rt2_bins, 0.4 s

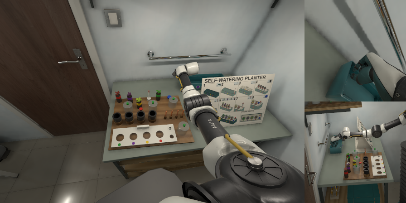R 633 -628 76, 9 -32 -94, 92 -34 20, 0, tips 15 37 124, 16 57 126, 6 43 74, -10 40 66, -21 39 60. Base. Head -28 45. Camera 90 -43 623, 58 -33 -74, -47 -88 2

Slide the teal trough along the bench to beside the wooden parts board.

0 130 132 125 128 128 128 255 128 128 128 128 128 128 128 128 128 128 128 128 128 128 128 128 128 128 128 128
